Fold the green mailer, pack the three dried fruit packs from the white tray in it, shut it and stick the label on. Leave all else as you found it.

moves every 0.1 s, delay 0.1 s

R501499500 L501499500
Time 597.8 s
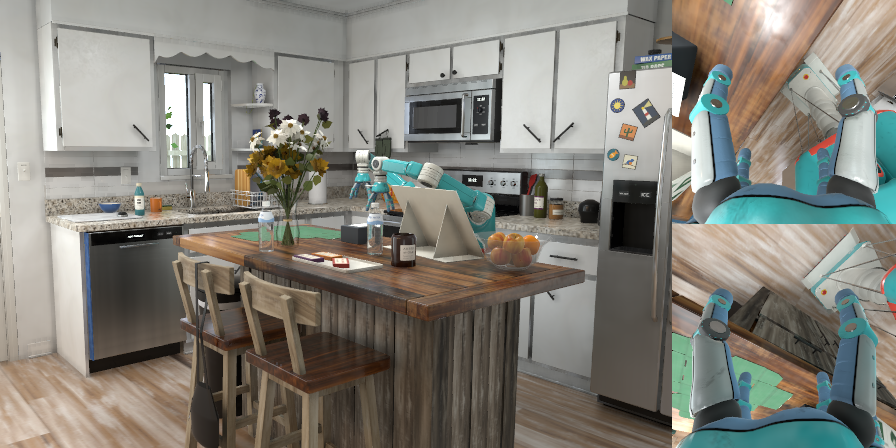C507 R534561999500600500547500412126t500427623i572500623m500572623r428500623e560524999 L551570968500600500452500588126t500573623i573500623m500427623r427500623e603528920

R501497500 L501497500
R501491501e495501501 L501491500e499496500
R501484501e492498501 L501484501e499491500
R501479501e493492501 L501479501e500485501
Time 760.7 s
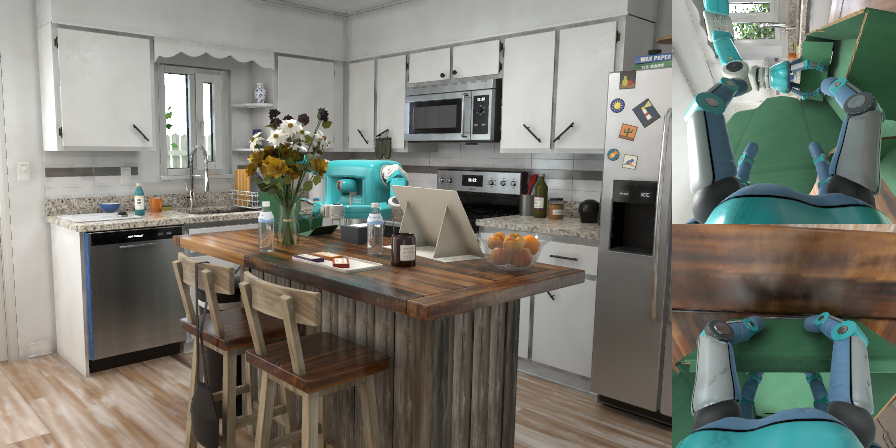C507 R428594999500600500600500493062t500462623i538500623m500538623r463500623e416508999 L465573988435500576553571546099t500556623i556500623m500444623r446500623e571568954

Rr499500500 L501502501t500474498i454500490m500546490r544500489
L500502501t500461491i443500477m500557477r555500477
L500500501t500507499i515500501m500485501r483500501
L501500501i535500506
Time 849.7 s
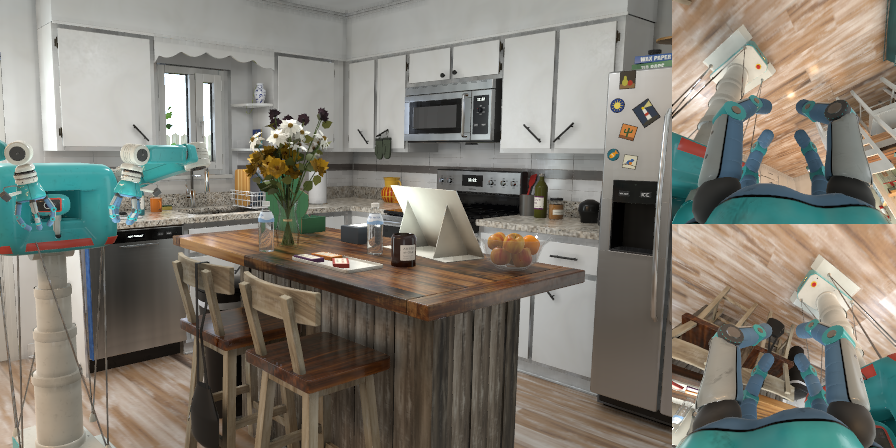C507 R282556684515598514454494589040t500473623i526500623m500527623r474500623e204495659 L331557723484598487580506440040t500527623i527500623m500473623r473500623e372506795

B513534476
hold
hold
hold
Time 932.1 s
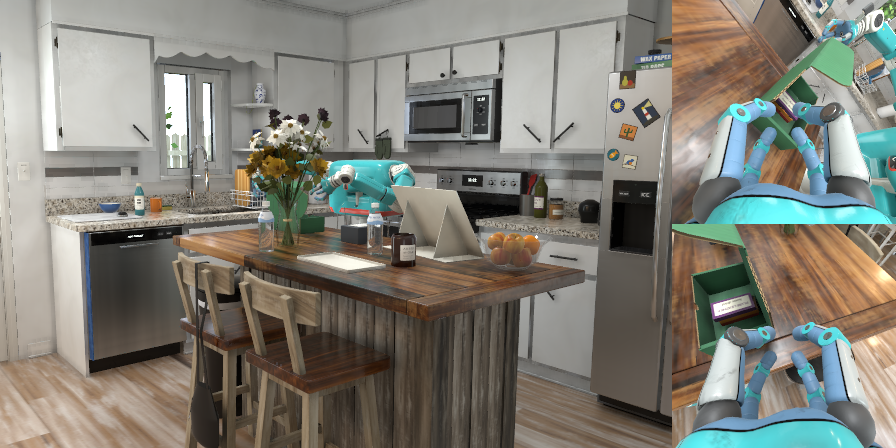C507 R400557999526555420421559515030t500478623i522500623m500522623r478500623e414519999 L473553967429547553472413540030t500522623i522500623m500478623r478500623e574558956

L499507493472506511500
L499508493472506511500
L499507494475505511500
L500504497484503507500
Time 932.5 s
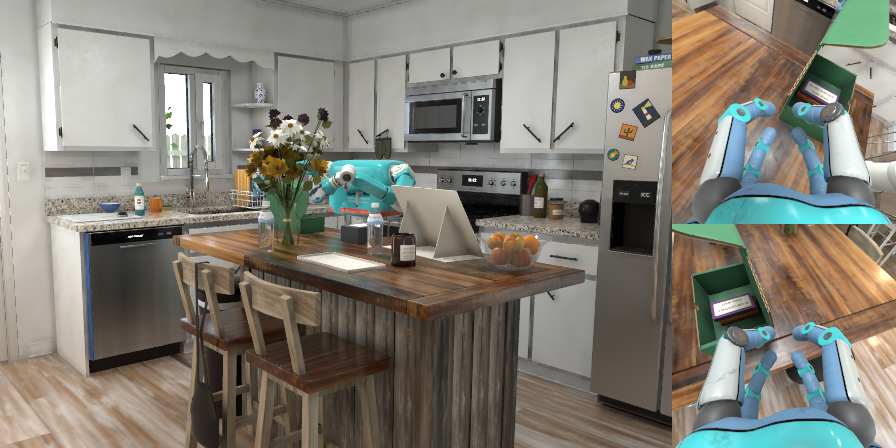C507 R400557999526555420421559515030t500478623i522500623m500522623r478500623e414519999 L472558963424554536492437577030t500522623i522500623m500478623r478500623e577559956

hold
hold
R506498494499501500500t500505500i496500500m500495500r505500500 L495499501500501500500t500496500i495500500m500504500r504500500
R511497488499503500500t500506500i495500500m500494500 L490499503500502500500t500495500i494500500m500505500r505500500
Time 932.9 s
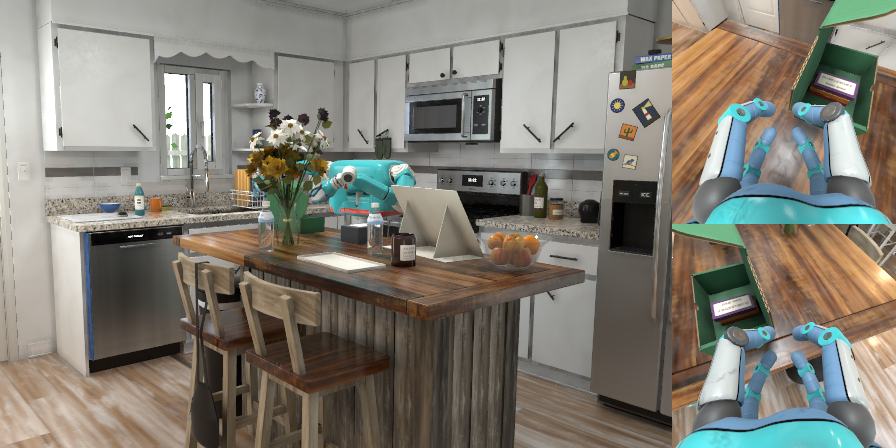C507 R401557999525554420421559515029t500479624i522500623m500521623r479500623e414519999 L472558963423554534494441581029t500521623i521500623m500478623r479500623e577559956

R511497488t500506500r505500500 L489498506t500495500m500505500
R508497491t500506500i495500500m500494500r506500500 L492498507t500495500i494500500m500506500r505500500
R507499495t500506500i495500500m500494500r506500500 L496498507t500495500i494500500m500505500r505500500
R506499496t500504500i495500500m500494500r506500500 L498499507t500496501i494500500m500506500r505500500
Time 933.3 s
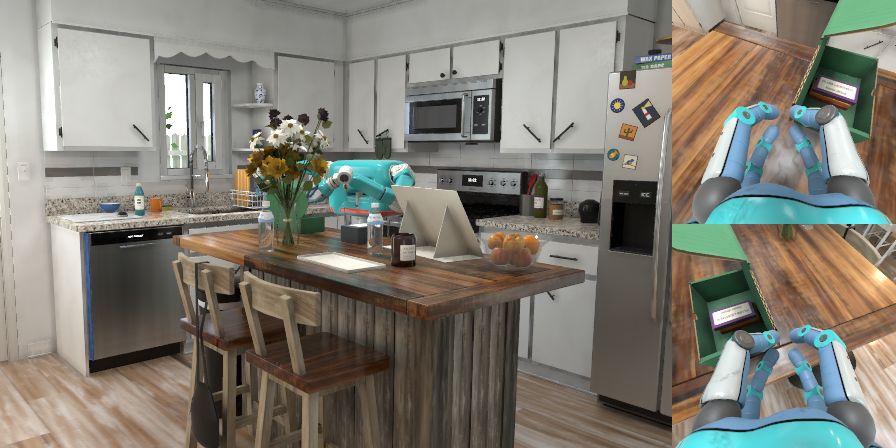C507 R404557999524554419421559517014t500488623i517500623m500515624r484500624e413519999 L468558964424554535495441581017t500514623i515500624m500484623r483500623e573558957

R506499497t500503501i495500500m500494500r506500500 L498499507t500497501i494500500m500506500r505500500
R507499498t500502502i495500500m500494500r506500500 L499500507t500498502i494500500m500506500r505500500
R509500500t500501502i495500500m500494499r506500499 L501500509t500498502i494500500m500506500r505500500e499505502
R510500502t500501502i494500500m500493499r507500499 L504500510t500499502i493500499m500506499r506500499
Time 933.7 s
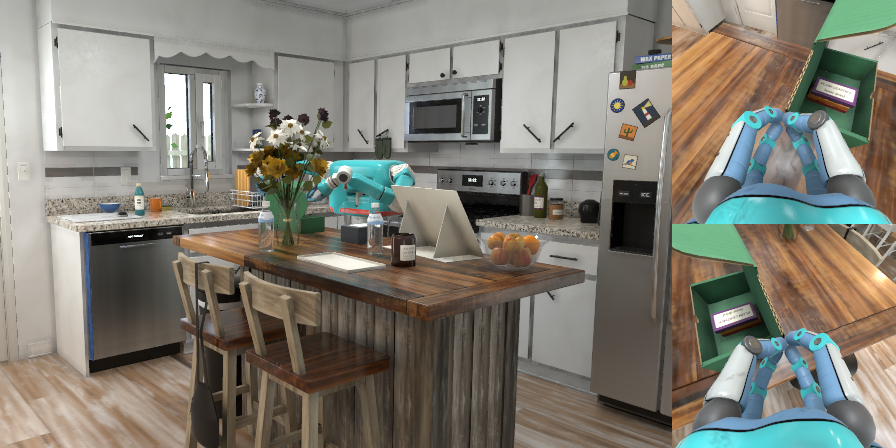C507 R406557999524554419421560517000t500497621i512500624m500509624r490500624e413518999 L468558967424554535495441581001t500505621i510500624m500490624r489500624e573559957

R511499502i494500499r507500499 L504500510t500499502m500506499r506500499
R512500502i493500499 L504500510501501500500m500506499r507500499
R514500502t500499500i491500496m500491495r510500495 L505501513r507500499
R517500502t500506496i482500489m500481488r519500488 L506501516t500491494i475500485m500522486r521500487
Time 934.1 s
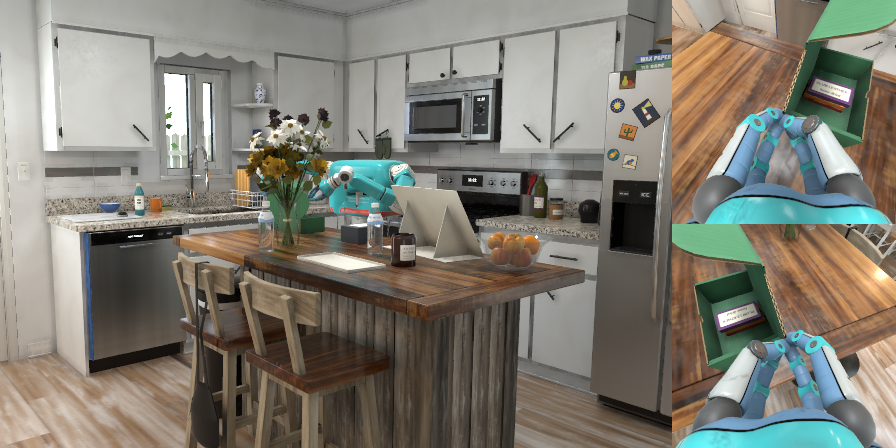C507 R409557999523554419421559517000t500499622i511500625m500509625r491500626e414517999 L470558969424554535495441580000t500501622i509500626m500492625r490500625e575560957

R521501502t500511491i474500481m500474480r526500480 L506501520t500480483i460500465m500537466r536500467
R523501501t500514491i473500481m500472480r528500479 L505502522t500471471i454500445m500544447r543500448
R523501499 L503501523t500472472i453500447m500543448r542500450
R523500497t500513492m500473481 L501500523t500473474i452500448m500543450r541500452
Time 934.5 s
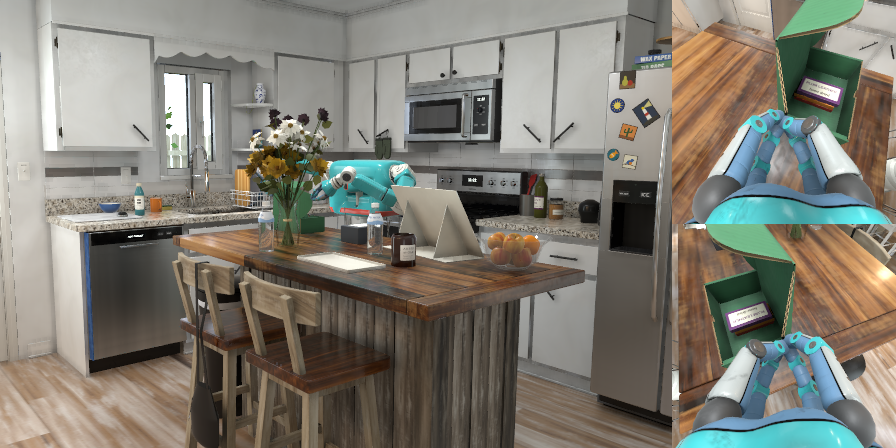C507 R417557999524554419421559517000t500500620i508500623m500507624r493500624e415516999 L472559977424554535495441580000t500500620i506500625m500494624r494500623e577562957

R522500495 L498500523
R521499492m500473480e498493490 L496499522i456500447
R519499489t500511492i477500484m500475482r525500482e497492487 L492499521t500474476i458500451m500541455r539500457
R516498488t500513491i475500482m500473480r527500480e497493486 L491499519i457500450m500541454r540500456
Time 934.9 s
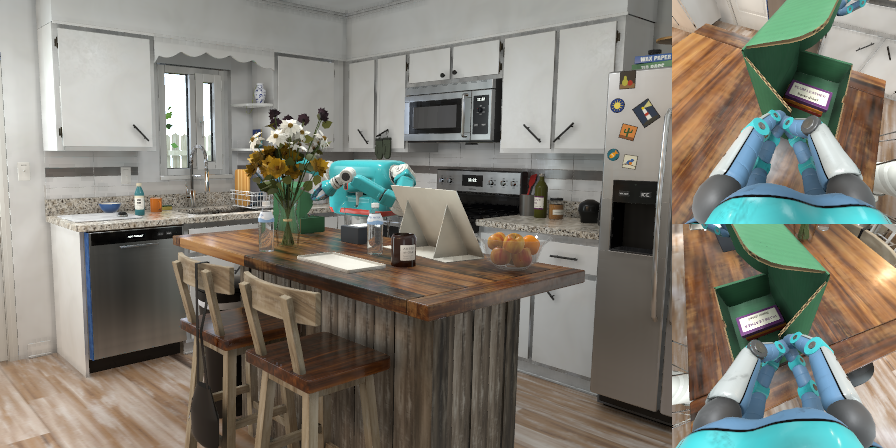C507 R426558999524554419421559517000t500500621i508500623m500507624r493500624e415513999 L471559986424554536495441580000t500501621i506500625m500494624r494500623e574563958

R510499493 L494499512t500473475i457500449m500542452r540500454
Lt500473474i457500448m500542451r541500453
Li456500447m500542450r541500452
Lt500475476i458500451m500540454r539500456
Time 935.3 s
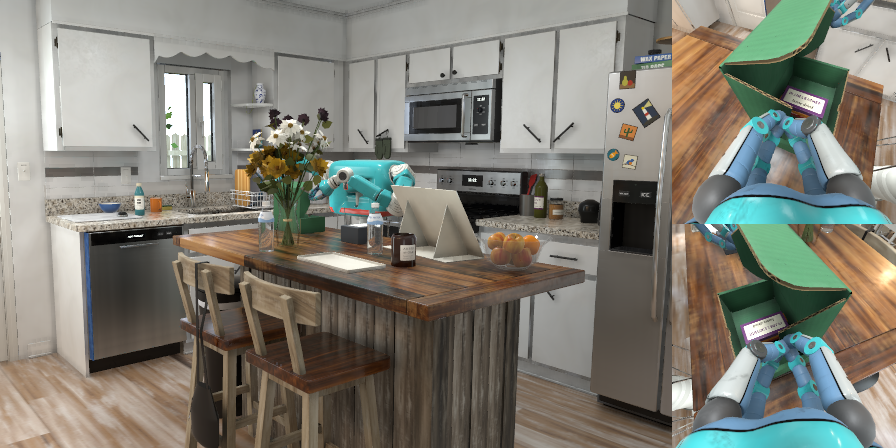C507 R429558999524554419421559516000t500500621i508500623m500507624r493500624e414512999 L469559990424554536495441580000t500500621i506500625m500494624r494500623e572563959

R499498501t500509493i480500486m500478484r522500484 L501498499t500478480i461500459m500537461r536500463
R492498507t500499498i491500492m500489491r511500491 L506498491t500491489i473500474m500525476r524500477
R483498513t500478502i513500499m500513498r488500498 L510498481t500515500i501500494m500496495r495500496
R474498513t500467503i528500501m500529500r472500500 L508499473t500531502i529500500m500470500r471500501
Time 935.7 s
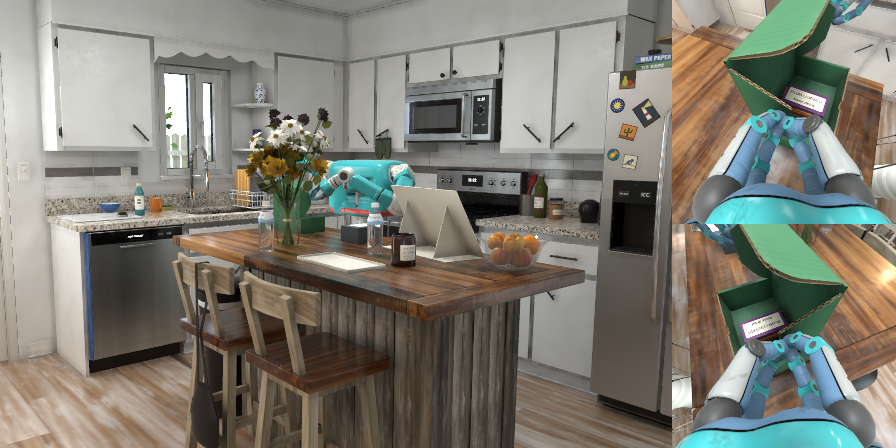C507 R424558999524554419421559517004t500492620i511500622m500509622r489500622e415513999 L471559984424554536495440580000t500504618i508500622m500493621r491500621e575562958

R470498508501500499500t500469503i528500502m500530501r472500501 L503498469500500499500t500535504i531500501m500467502r469500502
R474497502505503495500t500474500i521500501r478500501 L498497473504497494500t500530503m500471503
R480496497509506490500t500484499m500511500 L494495481508495490500t500519501m500486501r487500500
R484494495511507488500t500488500 L493495486510493487500i505500500m500495500
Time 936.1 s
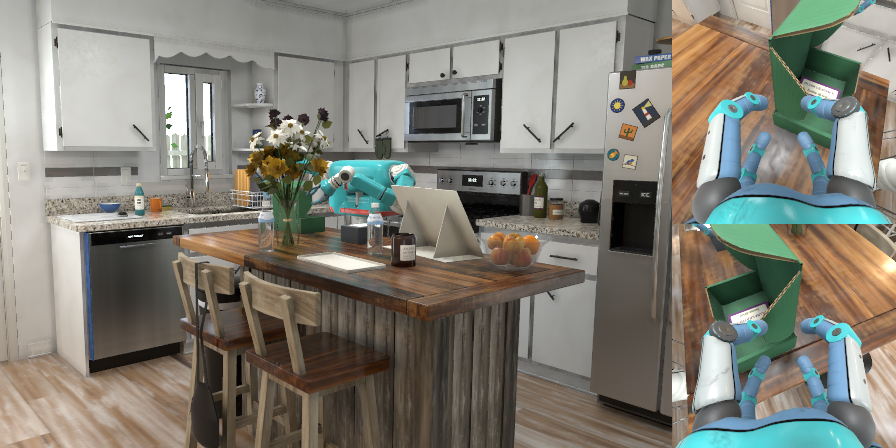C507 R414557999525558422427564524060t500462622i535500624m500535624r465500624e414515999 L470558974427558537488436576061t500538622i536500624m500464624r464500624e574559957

R485495495511507487500t500498501 L493495486511493487500t500504501m500499500
R485495496511507488500t500504501 L493495486511493487500t500497501i500500499
R485495496512507488500t500507501i499500500m500499500r501500500 L493495486511493487500t500494500m500501499r501500500
R488496494512507488500 L492495490510493487500
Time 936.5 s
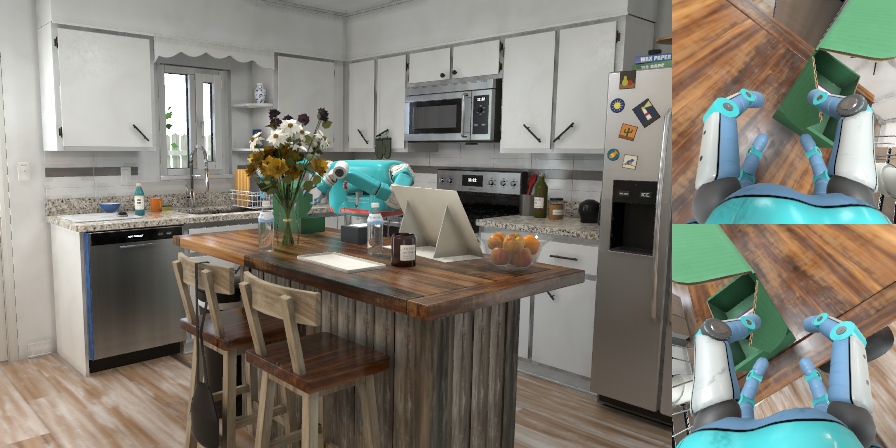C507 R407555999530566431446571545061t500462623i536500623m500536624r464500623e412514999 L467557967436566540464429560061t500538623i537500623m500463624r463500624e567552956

R492497493511507488500 L491497494510493487500
R496497491511507488500 L490498498510493487500t500498500i499500500m500501500
R499498491510507489500e498494478 L491498502510494487500
R501498494506505493500 L495498502506496492500
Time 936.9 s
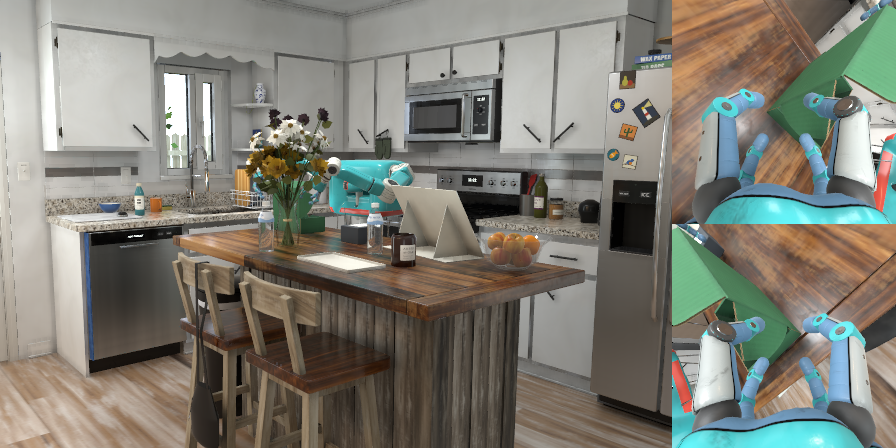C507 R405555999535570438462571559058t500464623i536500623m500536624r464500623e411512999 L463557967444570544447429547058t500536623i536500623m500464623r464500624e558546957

hold
hold
L501498501
hold
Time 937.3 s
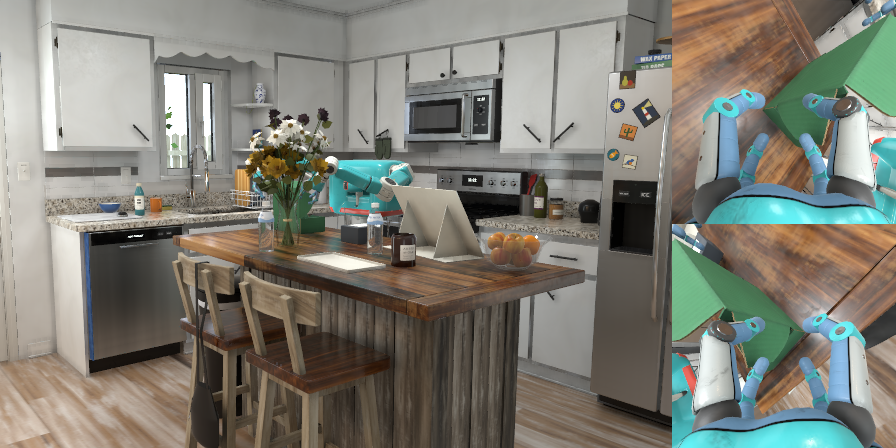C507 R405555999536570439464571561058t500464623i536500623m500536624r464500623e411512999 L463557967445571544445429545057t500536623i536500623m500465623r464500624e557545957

hold
R504498492500499500500 L494498506
R507497484 L488497512500499500500
R510498482500499500500 L487498514
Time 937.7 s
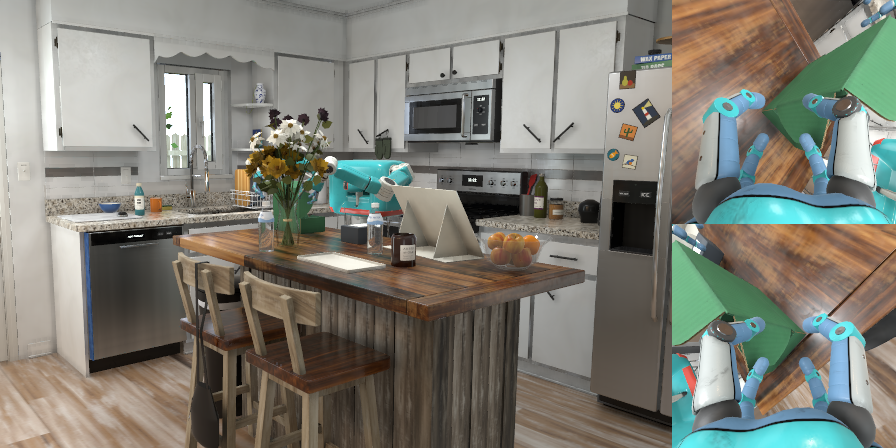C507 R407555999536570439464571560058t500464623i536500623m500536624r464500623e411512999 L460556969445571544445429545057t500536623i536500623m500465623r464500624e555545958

R513498486 L490499515
R514498491 L493498516
R514499494 L495498516r500500499
R513500496r499500500 L498499514
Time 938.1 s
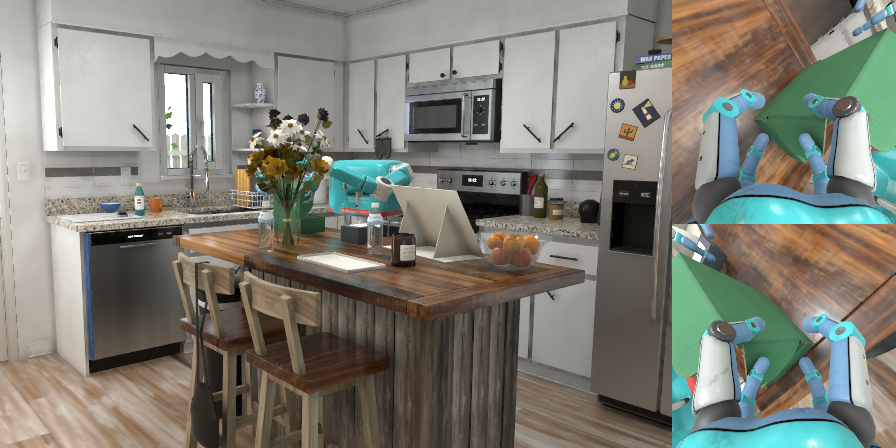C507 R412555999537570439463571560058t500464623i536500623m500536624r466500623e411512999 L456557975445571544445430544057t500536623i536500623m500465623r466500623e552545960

R512500498r498500500 L500499512
R509500500 L501499508r497500501
Rr495500501
Rr494500502 Lr495500502
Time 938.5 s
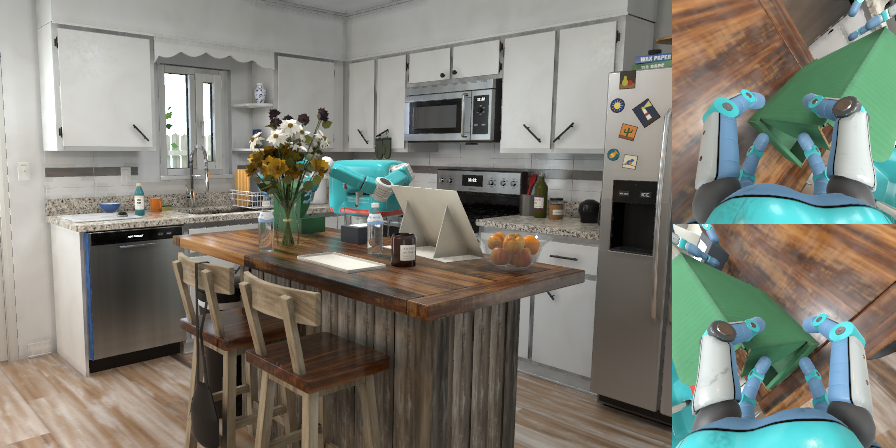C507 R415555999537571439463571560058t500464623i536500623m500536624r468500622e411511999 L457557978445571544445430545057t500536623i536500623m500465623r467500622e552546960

Rr493500502
Rr492500502 Lr495500502
Rr492500502 L500498502r495500501
Lr495500501
